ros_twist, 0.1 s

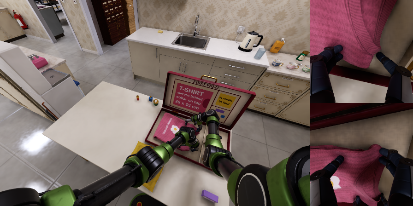R 601 -372 30, 5 9 -99, -56 -82 -10, 84, tips 0 -51 145, 12 50 145, -12 49 145. L 429 -280 30, 9 9 -99, -43 -90 -12, 80, tips 0 45 145, 12 -51 145, -12 -52 145. Base. Head -6 49. Camera 112 -10 937, 65 -6 -75, -10 -100 0

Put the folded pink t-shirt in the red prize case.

right_twist: {linear: {x: -0.008, y: -0.011, z: -0.004}, angular: {x: 0.02, y: 0.04, z: 0.00}}
right_gripper: {position: 0.081}
right_thumb: {thumb_x: 0.000, thumb_y: 0.090, thumb_z: 0.003}
right_index: {index_x: 0.000, index_y: -0.116, index_z: 0.025}
right_middle: {middle_x: 0.000, middle_y: -0.127, middle_z: 0.021}
left_twist: {linear: {x: -0.010, y: -0.019, z: -0.002}, angular: {x: -0.09, y: -0.01, z: 0.05}}
left_gripper: {position: 0.075}
left_thumb: {thumb_x: 0.000, thumb_y: 0.000, thumb_z: 0.000}
left_index: {index_x: 0.000, index_y: 0.012, index_z: -0.008}
left_middle: {middle_x: 0.000, middle_y: 0.041, middle_z: 0.000}
cmd_vel: {linear: {x: 0.000, y: 0.000}, angular: {z: 0.00}}
head: {pan: 0.00, tilt: 0.00}
